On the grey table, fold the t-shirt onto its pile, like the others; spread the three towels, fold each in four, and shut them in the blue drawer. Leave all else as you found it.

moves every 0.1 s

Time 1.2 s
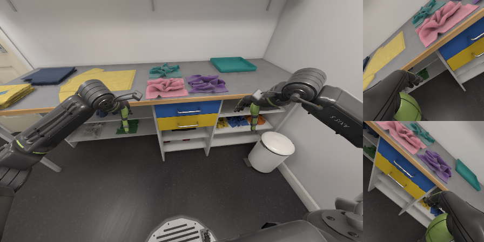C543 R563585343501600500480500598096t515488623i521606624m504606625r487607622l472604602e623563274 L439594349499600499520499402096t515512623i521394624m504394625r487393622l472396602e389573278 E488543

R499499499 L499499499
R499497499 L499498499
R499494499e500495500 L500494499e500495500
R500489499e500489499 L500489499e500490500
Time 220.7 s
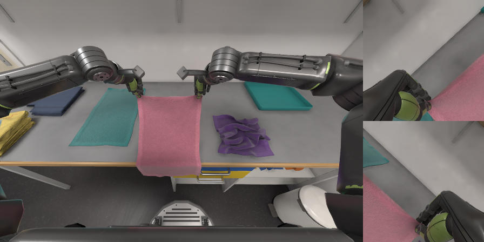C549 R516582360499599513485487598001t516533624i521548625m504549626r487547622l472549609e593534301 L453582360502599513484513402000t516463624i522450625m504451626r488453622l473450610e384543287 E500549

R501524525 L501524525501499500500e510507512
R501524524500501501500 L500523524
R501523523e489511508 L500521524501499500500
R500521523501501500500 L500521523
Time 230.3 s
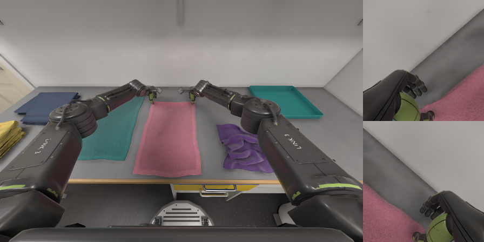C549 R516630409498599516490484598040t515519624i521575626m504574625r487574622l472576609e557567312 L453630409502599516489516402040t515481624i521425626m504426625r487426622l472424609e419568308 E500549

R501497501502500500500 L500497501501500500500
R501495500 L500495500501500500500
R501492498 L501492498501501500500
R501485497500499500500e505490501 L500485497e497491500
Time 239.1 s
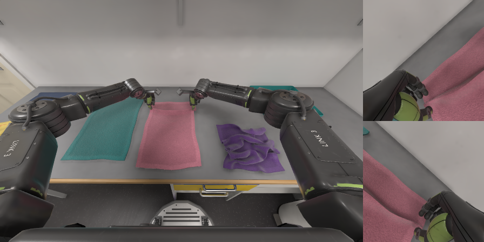C549 R515624389500600500490500600032t515524625i521570626m504571626r487569622l472571610e572558311 L453624389500600500489500401031t515476624i521430625m504430625r487432622l472429610e405560303 E500549

R501468499t500484500m500514500r501513500l501514500 L502468499i500484500m500485500l500483500
R500469498r500509499l501507499 L501469498r500490500
R500480498m500503500l500505499 L500480498
L500492499l501499499
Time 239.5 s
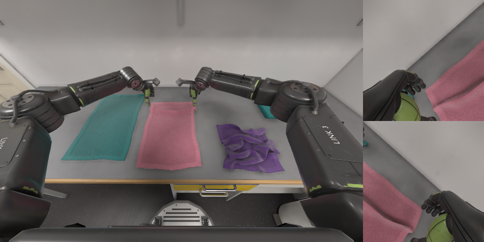C549 R515612389500600500490500600063t515508624i521586625m504585625r488585622l473586610e573552311 L453613389500600500489500401063t515492625i521414625m504415625r487415622l472412610e403556303 E500549

Ll500498499
Ll500499499
hold
hold
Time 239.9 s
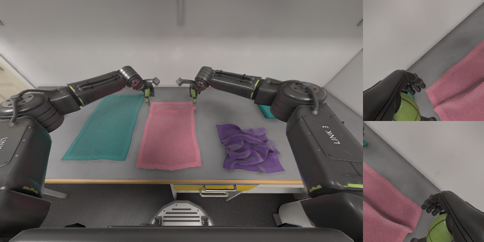C549 R515612389500600500490500600063t515508624i521586625m504586625r488586621l472588609e573552311 L453613389500600500489500401063t515492625i521414625m504415625r487414622l472412609e404556303 E500549

R500502503501500500500t500512500i500488500m500488500r500488500l500488500 L501502503501500500500t500488500i500512500m500512500r500512500l500513500
R500505509502500500500 L501505508502500500500
R500508511503500500500t500512500i500488500m500488500r500488500l500490500 L501508511503500500500t500489500i500512500m500512500r500512500l500512500
R500508511503500500500t500510500i500488500m500488500r500488500l500490500 L501508511503500500500t500490500i500512500m500512500r500512500l500512500
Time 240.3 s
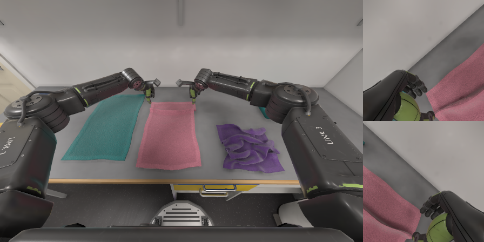C549 R515615393500600503490497599038t515520625i521573625m504573625r487573621l472576609e571554311 L453616393500600503489503401039t515481625i521427626m504428625r487427622l472426609e406557304 E500549

R500509511503500500500t500510500i500488500m500488500r500488500l500489500 L501508511503500500500t500490500i500513500m500512500r500512500l500511500
R499510511504500501500t500510500i500495500m500495500r500495500l501490500 L502509511504500500500t500490500i500506500m500505500r500506500l500505500
R500511510504500501500t500504500i500495500m500495500r500496500 L501511510504500500500t500496500i500505500m500504500r500504500l500504500
R500511509504500500500t500505500r500498500 L501511509504500500500t500495500
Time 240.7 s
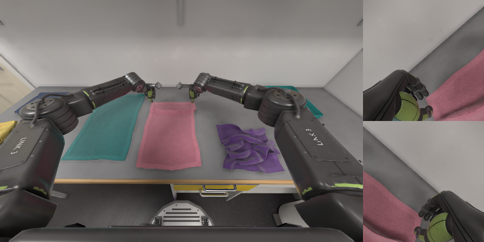C549 R515620398499600508490492599019t515529625i521563626m504563626r487564622l473565610e567558312 L453620399501600508489508401020t515471625i521437626m504436625r487436622l472435609e409561306 E500549

R500512507504500500500t500508498i500495499m500496499 L501511507504500499500t500493498i500506499m500503499e508506504
R501512505504500501500t500502500i500499500m500499500e494506500 L500511505504500499500t500498500i500501500m500501500
R501512503e493507500 L500511504503500500500t500499500
R500511502502500500500 L501512503502500500500i500498500
